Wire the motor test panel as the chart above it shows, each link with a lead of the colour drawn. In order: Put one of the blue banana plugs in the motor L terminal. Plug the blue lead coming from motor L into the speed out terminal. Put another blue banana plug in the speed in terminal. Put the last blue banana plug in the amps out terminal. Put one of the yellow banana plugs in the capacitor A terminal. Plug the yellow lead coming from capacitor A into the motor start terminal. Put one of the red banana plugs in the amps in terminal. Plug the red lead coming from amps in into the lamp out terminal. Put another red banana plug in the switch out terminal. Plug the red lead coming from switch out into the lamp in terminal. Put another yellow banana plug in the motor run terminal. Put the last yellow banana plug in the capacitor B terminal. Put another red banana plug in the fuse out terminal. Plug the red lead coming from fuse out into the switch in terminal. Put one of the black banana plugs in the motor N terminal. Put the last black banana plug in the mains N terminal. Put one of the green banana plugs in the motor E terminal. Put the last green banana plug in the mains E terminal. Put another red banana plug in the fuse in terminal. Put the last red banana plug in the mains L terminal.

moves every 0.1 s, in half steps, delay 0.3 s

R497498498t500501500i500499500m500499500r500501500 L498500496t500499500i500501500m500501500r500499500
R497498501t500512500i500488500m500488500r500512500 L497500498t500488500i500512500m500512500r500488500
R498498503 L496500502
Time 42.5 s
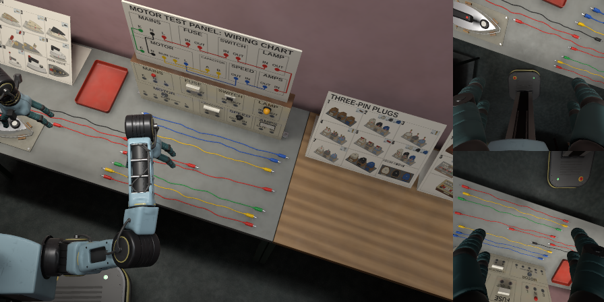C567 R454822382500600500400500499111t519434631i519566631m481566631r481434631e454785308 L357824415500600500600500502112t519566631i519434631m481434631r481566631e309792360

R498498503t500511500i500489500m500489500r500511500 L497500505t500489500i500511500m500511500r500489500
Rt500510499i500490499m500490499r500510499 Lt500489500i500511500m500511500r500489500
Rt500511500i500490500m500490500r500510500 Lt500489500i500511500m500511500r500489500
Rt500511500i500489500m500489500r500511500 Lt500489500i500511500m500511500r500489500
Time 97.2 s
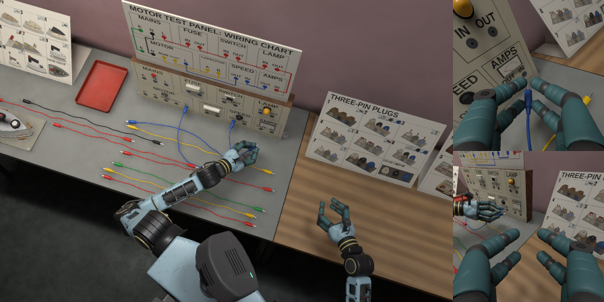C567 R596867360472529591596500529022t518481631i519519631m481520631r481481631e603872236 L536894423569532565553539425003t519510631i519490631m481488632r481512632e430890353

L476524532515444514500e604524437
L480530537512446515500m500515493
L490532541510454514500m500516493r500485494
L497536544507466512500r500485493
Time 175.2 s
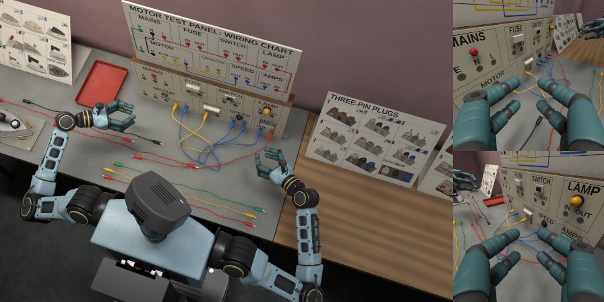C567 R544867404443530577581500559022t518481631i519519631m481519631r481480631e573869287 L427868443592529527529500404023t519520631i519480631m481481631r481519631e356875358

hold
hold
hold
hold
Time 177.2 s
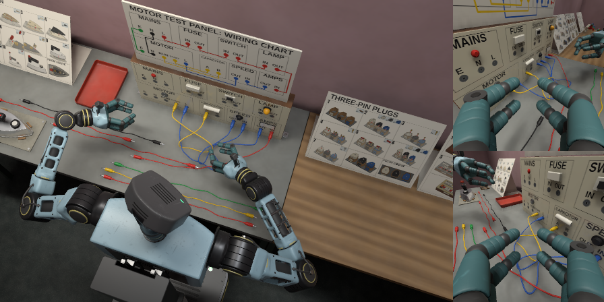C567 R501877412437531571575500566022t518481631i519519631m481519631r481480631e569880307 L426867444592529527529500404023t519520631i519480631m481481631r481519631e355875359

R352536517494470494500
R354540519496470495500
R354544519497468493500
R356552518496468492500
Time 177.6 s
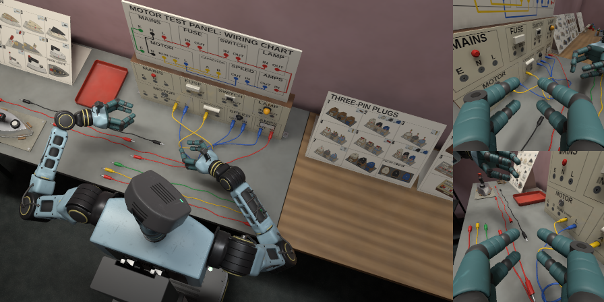C567 R475883416428535560564500577022t518481631i519519631m481519631r481480631e555889323 L426867444592529527529500404023t519520631i519480631m481481631r481519631e355875359

R362558517496470492500
R380564515497476493500
R401568512499484494500
R433560506499490497500
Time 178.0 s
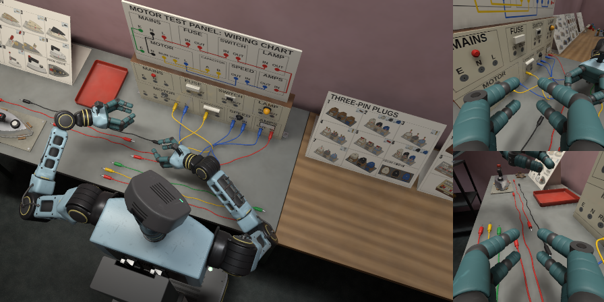C567 R452890419420538547551500586022t518481631i519519631m481519631r481480631e541892339 L426867444592529527529500404023t519520631i519480631m481481631r481519631e355875359

R463546502
R486528500
hold
hold
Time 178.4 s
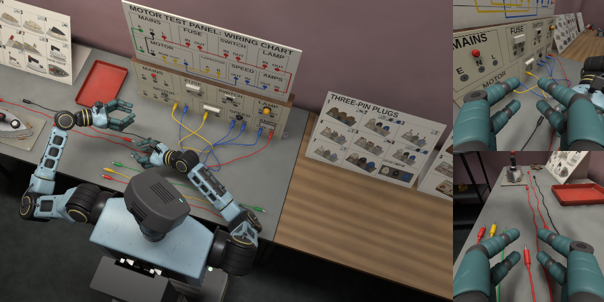C567 R430902422416542534538500593022t518481631i519519631m481519631r481480631e528890347 L426867444592529527529500404023t519520631i519480631m481481631r481519631e355875359

hold
hold
R503508499t500503499i500496499m500496499r500504499
R503518499t500511496i500485495m500485495r500515495
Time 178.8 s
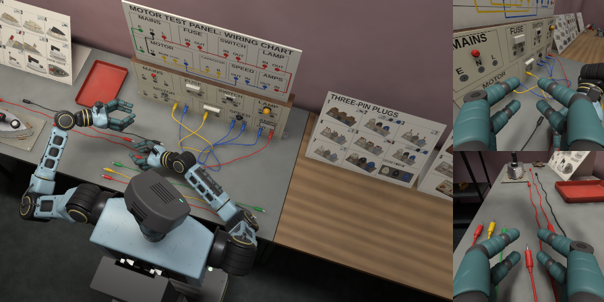C567 R428906422416542534537500593022t518481631i519519631m481519631r481480631e526891347 L426867444592529527528500404023t519520631i519480631m481481631r481519631e355875359

R503528499t500505498i500494498m500494498r500506498
R503532499t500511496i500483494m500484494r500517494
R503528499t500495503i500506503m500506503r500494503
R501520498t500495503
Rm500511504r500489504
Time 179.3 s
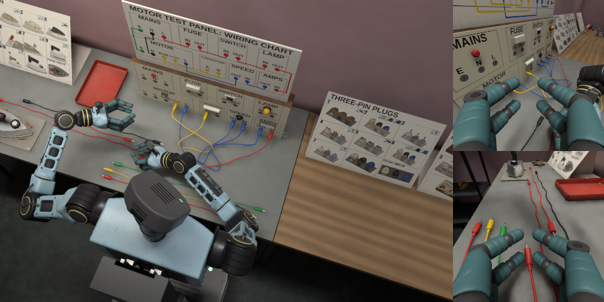C567 R429909422416542534537500593006t518488629i519511628m481511628r481489628e526891347 L426867444592529527529500404023t519520631i519480631m481481631r481519631e355875359

Rm500508503r500492503
Rm500503501r500497501
Rt500506500i500495500m500497501r500504500
Rm500495500r500506500
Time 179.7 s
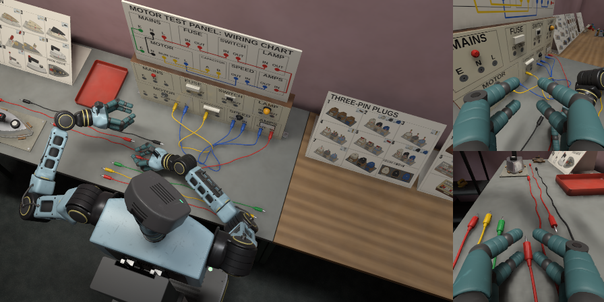C567 R429913422416542534537500593014t518484631i519514631m481515631r481485631e526891346 L426867444592529527529500404023t519520631i519480631m481481631r481519631e355875359

Rt500506500m500494500
Rt500506500i500495500m500493499r500506500
Rt500506500i500495500m500493499r500506500
Rt500506499i500495500m500498499r500501499
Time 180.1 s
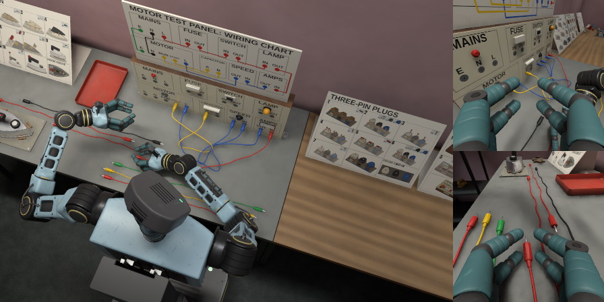C567 R429913422416542534537500593009t518488631i519513631m481516632r481485631e525891346 L426867444592529527528500404023t519520631i519480631m481481631r481519631e355875359

Rt500498500i500501500m500495499r500503499
Ri500501500
Rm500494499
Rm500493498r500504499
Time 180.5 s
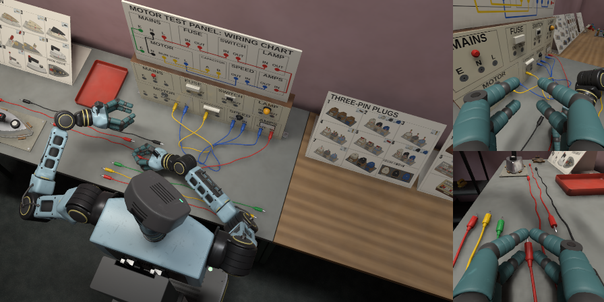C567 R429912422416542534537500593000t518493632i519509631m481514632r481488632e526891346 L426867444592529527528500404023t519520631i519480631m481481631r481519631e355875359

Rm500492498r500505498
Rm500492497
Rm500491497r500506498
hold
Rm500490497r500507498
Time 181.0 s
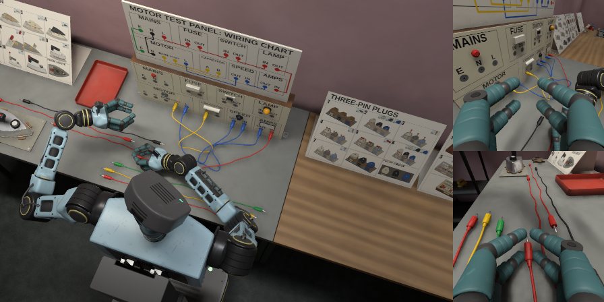C567 R429913422416542534537500593002t518491632i519509631m481513632r481488632e526891346 L426867444592529527528500404023t519520631i519480631m481481631r481519631e355875359

Rm500490496r500507497
R502498497m500490496r500508497
R506482499500502500500m500489496
R513460502499504502500m500489496
R536434507491518506500m500489495r500509496
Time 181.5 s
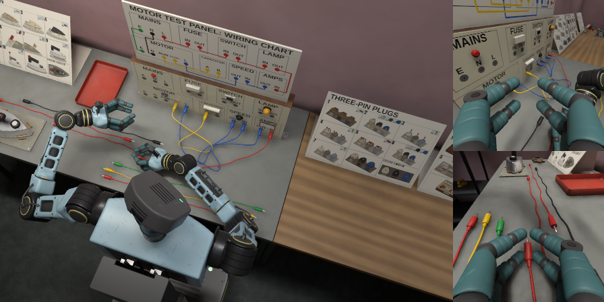C567 R429913422416542534537500593002t518491632i519509631m481512632r481488632e525891346 L426867444592529527528500404023t519520631i519480631m481481631r481519631e355875359

R560418511485532512500m500489495r500510496
R587414514480544516500m500488495r500511496
R604420516480550520500r500512495
R617430515478552522500
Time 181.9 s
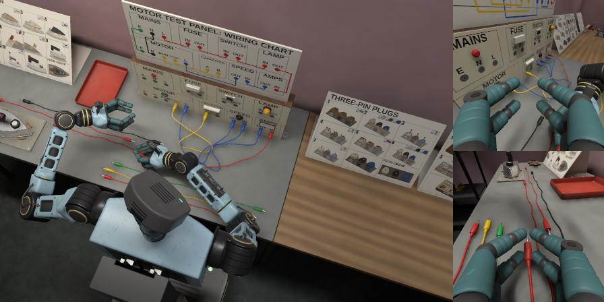C567 R432905423417542537543503590002t518491632i519509631m481511632r481487632e527891346 L426867444592529527528500404023t519520631i519480631m481481631r481519631e355875359

R624438512479552525500m500488495r500513495
R629444511481552526500e521514442
R632450508484552528500r500514495e517514442
R633454506487552527500r500514494e511512440
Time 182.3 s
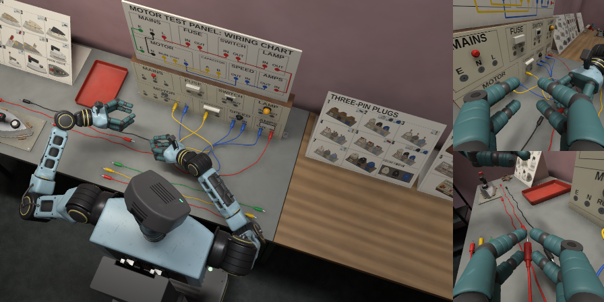C567 R450892427426539555565520573002t518491632i519509631m481511631r481487632e532894338 L426867444592529527528500404023t519520631i519480631m481481631r481519631e355875359

R633456501489552528500m500487495r500515494e501514441
R635460498490552529500e494512441
R635462495492552531500m500487494r500516493e487512443
R636466494494552532500m500486494r500516493e483510446
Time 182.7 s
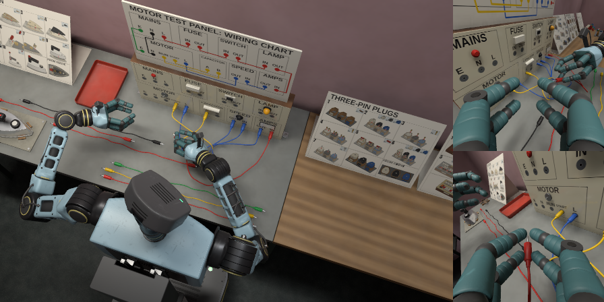C567 R470884428438535570578536552002t518491632i519509631m481511631r481487632e535897328 L426867444592529527528500404023t519520631i519480631m481481631r481519631e355875359

R637468492496554531500r500517493e475508450
R638470490498554532500
R637474488501554532500r500518492
R637476488504552531500m500485494
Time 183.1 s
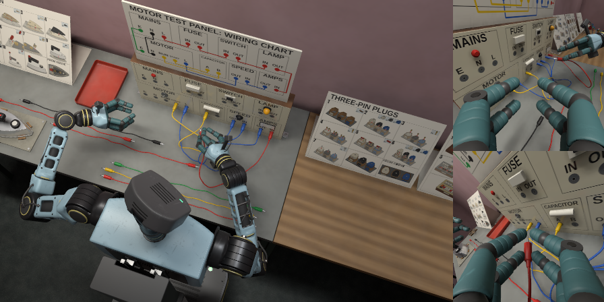C567 R497877429457529586581555521002t518491632i519509631m481511632r481488632e535899318 L426867444592529527528500404023t519520631i519480631m481481631r481519631e355875359

R637480488505552532500m500485493
R638486490508554532500r500519492
R634492493511554531500m500484493r500519491e447504496
R623502499513550528500
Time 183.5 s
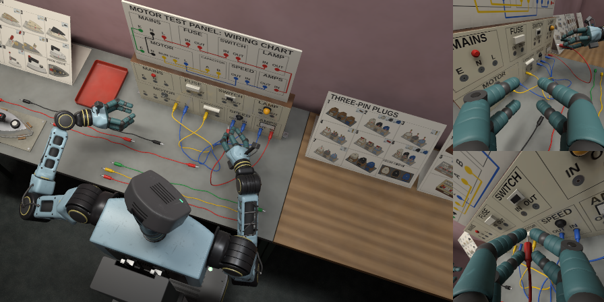C567 R521872427480523595572569498002t518491632i519509631m481511632r481488632e529900311 L426867444592529527528500404023t519520631i519480631m481481631r481519631e355875359

R606512510511544524500m500483492
R577518517509530515500r500519491
R551518521504516508500r500520490
R526514515m500482492
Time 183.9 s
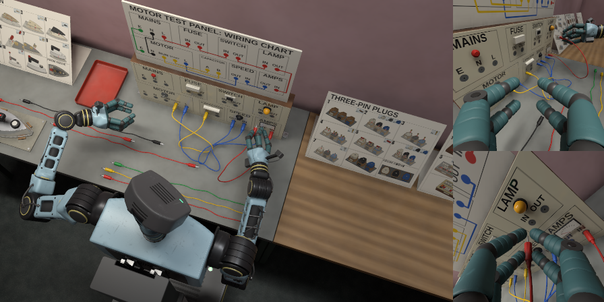C567 R543871427505516599555582483002t518491632i519509631m481512632r481488632e522900310 L426867444592529527529500404023t519520631i519480631m481481631r481519631e355875359

hold
Rm500482491r500521490
Rm500481491
Rr500521489
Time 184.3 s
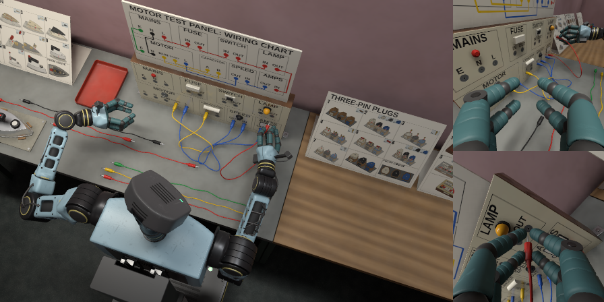C567 R552873430514514598549585481002t518491632i519509631m481512632r481489632e519900313 L426867444592529527529500404023t519520631i519480631m481481631r481519631e355875359

hold
Rm500480490r500522489
R500498500
R503500509500498500500r500522489
R507500519500496500500m500479490r500522488
R511502527499496502500r500523488
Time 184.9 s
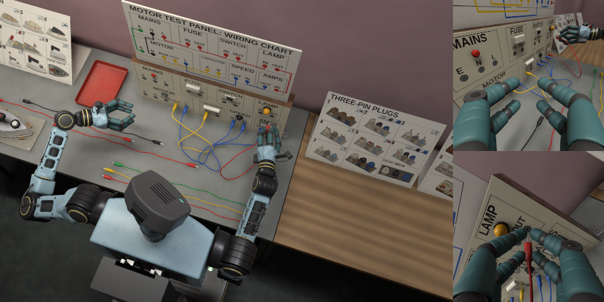C567 R552874431514514598549585480002t518491632i519509631m481512632r481489632e519900313 L426867444592529527529500404023t519520631i519480631m481481631r481519631e355875359

R511500527499496502500m500479489
R509500523m500478489
R507498514
R508494510r500524487
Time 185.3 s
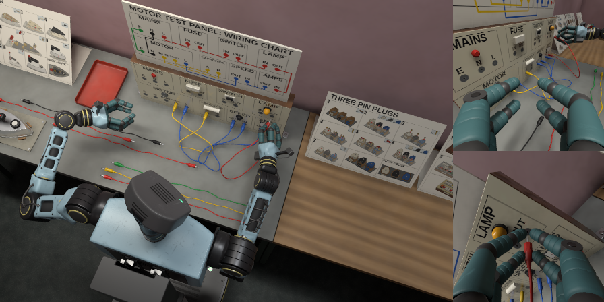C567 R553874434513515598549585481002t518491632i519509631m481512632r481489632e521900316 L426867444592529527529500404023t519520631i519480631m481481631r481519631e355875359

R510494507m500477488
R511494505
R511496505
R508498506
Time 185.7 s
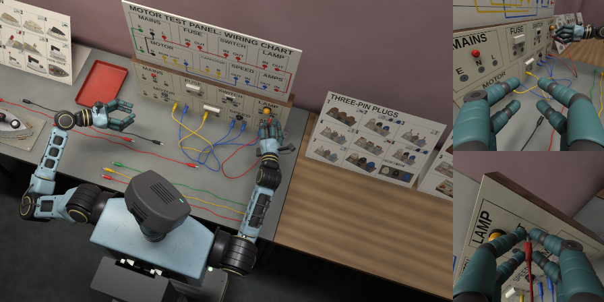C567 R554874437511515598549585481002t518491632i519509631m481512632r481489632e523900320 L426867444592529527529500404023t519520631i519480631m481481631r481519631e355875359

Rm500476488r500525487
Rm500476487r500525486
hold
hold
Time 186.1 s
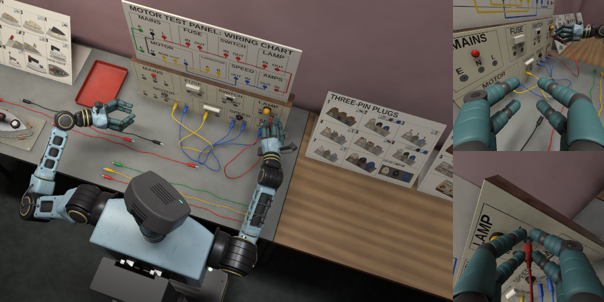C567 R555873438511515598549585481002t518491632i519509631m481511631r481489631e524900321 L426867443592529527529500404023t519520631i519480631m481481631r481519631e355875359

Rm500475487
R505498503r500526486
R507498507
R509498511m500474487
R507500514m500474486r500526485
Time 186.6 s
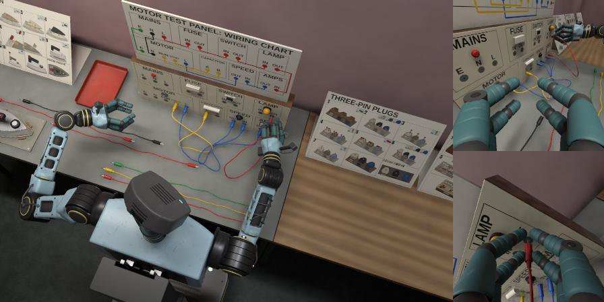C567 R555873438511515598549585481002t518491632i519509631m481511631r481489631e524900321 L426867443592529527529500404023t519520631i519480631m481481631r481519631e355875359

R506498513
R506500516m500473486
R507500519r500527485
R507502522
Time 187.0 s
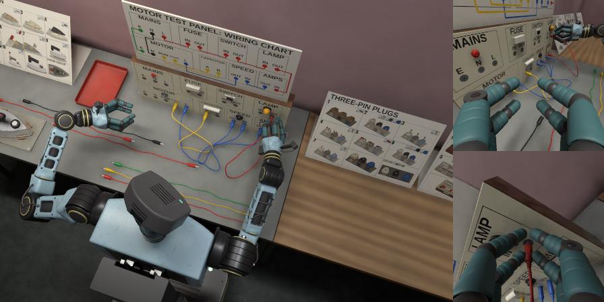C567 R556873439511515598549585481002t518491632i519509631m481511631r481489631e525900322 L426867443592529527528500404023t519520631i519480631m481481631r481519631e355875359

R507502522
Rm500472485
hold
Rm500471485r500527485
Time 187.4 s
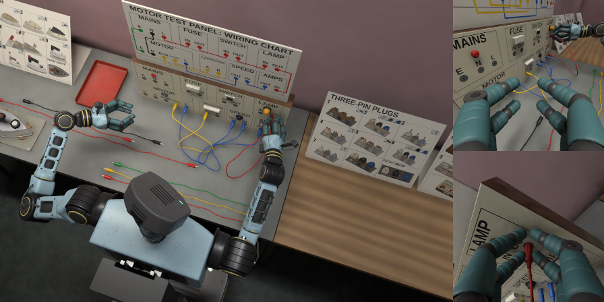C567 R556873440511515598549585481002t518491632i519509631m481512631r481489631e525899324 L426866443592529527528500404023t519520631i519480631m481481631r481519631e355875359

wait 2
R501500506r500528485e504500498
R500500500500500500500t500494500i500506500m500475486r500523487e504500493
R499500497t500483500i500517500m500487490r500511491
Rm500489491r500508491
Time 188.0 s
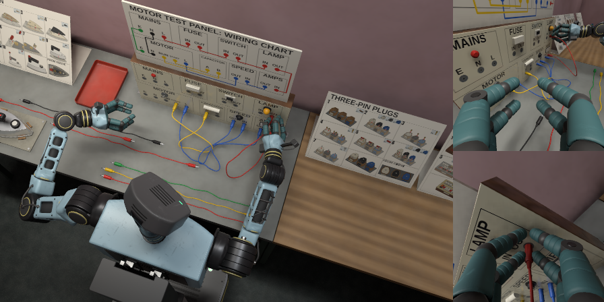C567 R557873440511516598549585481002t518491632i519509631m481512631r481489631e526899324 L426866443592529527528500404023t519520631i519480631m481481631r481519631e355875359

Rm500492492r500506492
Rm500495494r500504494
Rt500495500m500497496r500502496
R499496497m500500497r500500498
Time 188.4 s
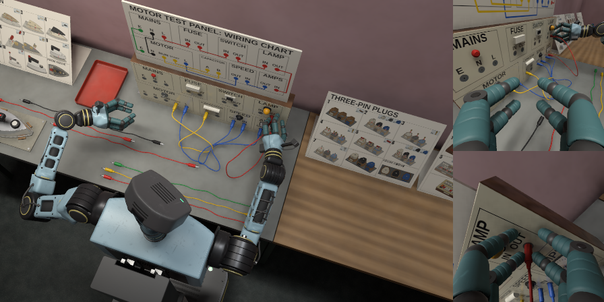C567 R557873441510516598549585481028t518478631i519523632m481512629r481488629e526899323 L426867444592529527529500404023t519520631i519480631m481481631r481519631e355875359

Rt500497500m500502499r500498500
Rt500499500m500504500r500495502 L503500495
R500498493t500501500m500505502r500492504 L515504488
R499498490m500507503r500490505 L536514478
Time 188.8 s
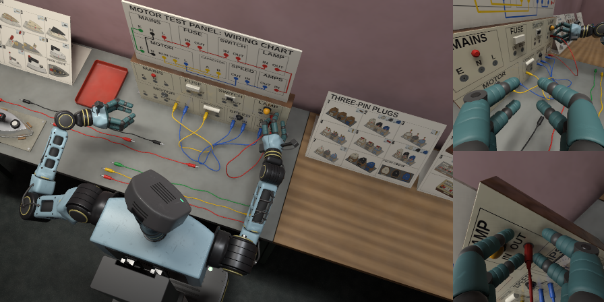C567 R556873441511516598549585481036t518474631i519526631m481513627r481487626e526899323 L426867444592529527529500404023t519520631i519480631m481481631r481519631e355875359

R498494474m500509504r500491504 L570528460500504500500
R496488459499498497500m500508503 L601542442499508502500
R494474441495484485500 L620552431499520504500
R492460432493470471500m500503501r500498500 L628558426499530509500
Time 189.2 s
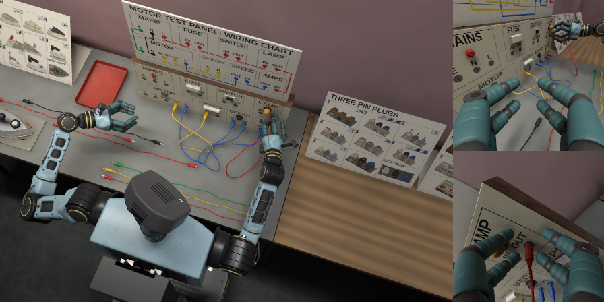C567 R556872440511516598549585481036t518473631i519526631m481518628r481480629e526899323 L428868442592529527529500404023t519520631i519480631m481481631r481519631e356876358

R492454432489458459500 L627564431500542512500
R492456440490452453500 L623568433498548513500
R494460448495450449500 L614578439498554513500
R495464453498448448500 L604586444500554514500
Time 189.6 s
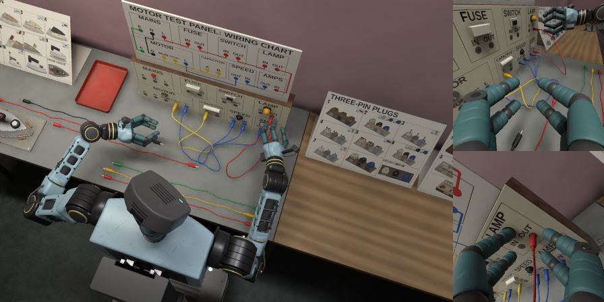C567 R555868430502518598560579484036t518474631i519526631m481525631r481475631e531899316 L450878430593532516516500401023t519520631i519480631m481481631r481520631e358878358

R495472456502448449500 L587594452501546513500
R499478458505448448500t500505500i500494500m500496500r500505500 L570594462503534509500
R499486458510448449500 L545580475501520506500
R499494458514448449500t500505500m500496500 L524558485
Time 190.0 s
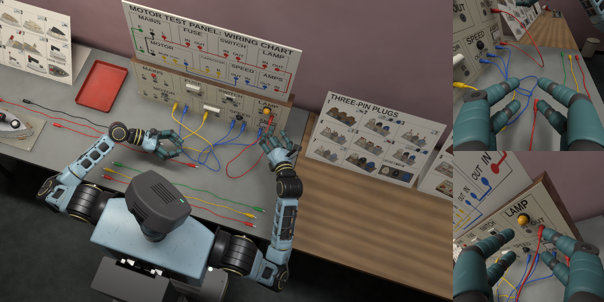C567 R553862421481524595582557502036t518474631i519526631m481526631r481474631e551893307 L470892420591539487486500401023t519520631i519480631m481481631r481520631e366881371

R493504457517448452500t500501500i500498500m500499500r500501500 L510534492
R486514455521448454500t500507498i500488496m500489497r500511497
R473524454520454458500t500502500i500499500m500498500r500502500
R460530455519460467500t500507498i500488496m500489497r500511497
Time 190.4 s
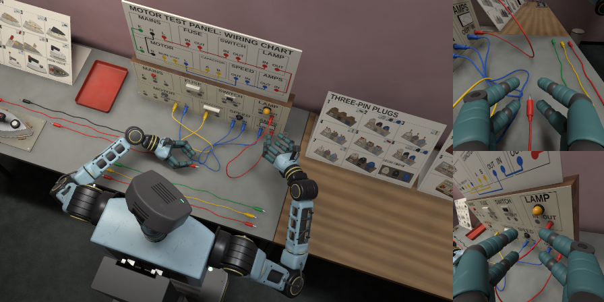C567 R552860414461528588590529531026t518479631i519521631m481522631r481478631e562885302 L478905416588542476474500403023t519520631i519480631m481481631r481520631e375886375

R455530463513474480500t500498501i500504501m500502501r500497501
R460524474507486490500i500504501r500497501
R474512485m500505502
hold
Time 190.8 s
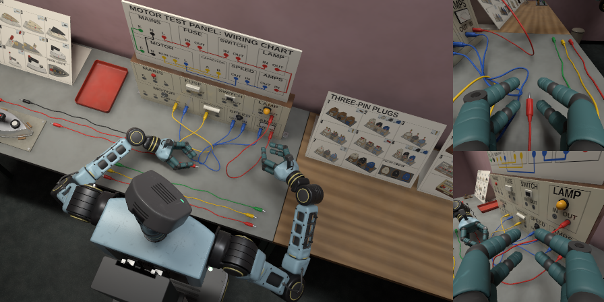C567 R547864406446529579583503556014t518484630i519514629m481516629r481485629e561885298 L478906416588542476474499403023t519520631i519480631m481481631r481520631e375887375

hold
hold
R499500497 L498508496t500499500m500501500r500498500
L496518495502500501500t500494498i500509497m500510497r500490497
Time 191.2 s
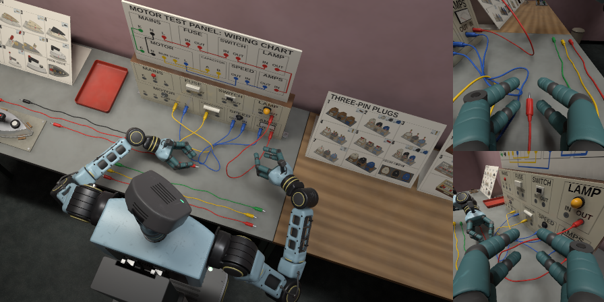C567 R543867404443529577581500559022t518481631i519519631m481519631r481481631e558886295 L478906416588542477474500403023t519520631i519480631m481481631r481520631e375887375

L496528495t500497500i500503500m500502500r500498500
L498532496t500492497i500512496m500513495r500487495
L499528497t500501501i500498501m500498501r500503501
L499518497m500497501r500503501
L498510499i500495502
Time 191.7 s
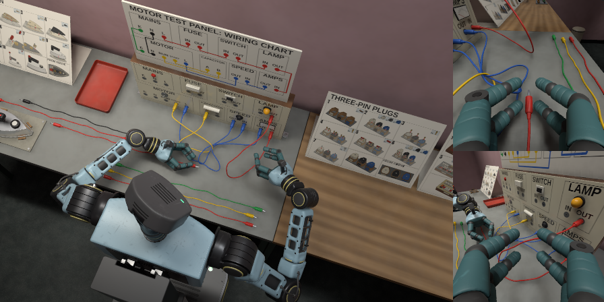C567 R543867404443529577581500559022t518481631i519519631m481519631r481481631e558886295 L478909415587543477474500403015t519516630i519485630m481486630r481514630e375887374

Lm500495501r500504501
Lm500498500r500502500
Lt500495500i500504500m500504500r500496500
Lm500504500
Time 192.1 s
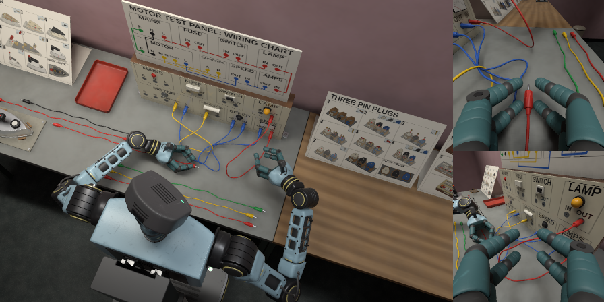C567 R543867404443529577581500559022t518481631i519519631m481519631r481481631e558886295 L478913415587543477474500403016t519516631i519484631m481485631r481516631e376888373

Lt500495500i500505500
Lt500495500i500505500m500505500r500495500
Lt500495500i500504500r500494500
Lt500495500i500505500m500502500
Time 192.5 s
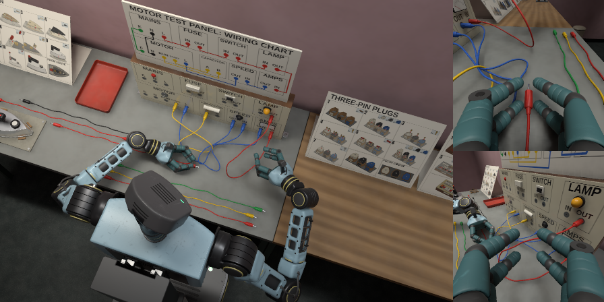C567 R543867404443529577581500559022t518481631i519519631m481519631r481481631e558886295 L478913415587543477474500403010t519513631i519486631m481486631r481515631e376888373

Lt500495500i500505500m500499500r500499499
hold
Lt500503500i500498500m500503500r500495499
Li500498500m500504500r500494499
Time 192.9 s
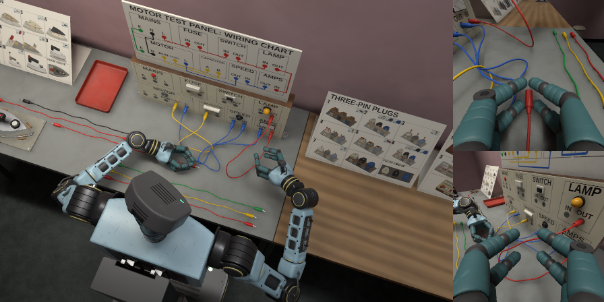C567 R543867404443529577581500559022t518481631i519519631m481519631r481481631e558886295 L478913415587543477474500403000t519507631i519491631m481487632r481514632e376888373

Lm500505500r500493499
Lm500505499r500493498
Lm500506498r500492498
hold
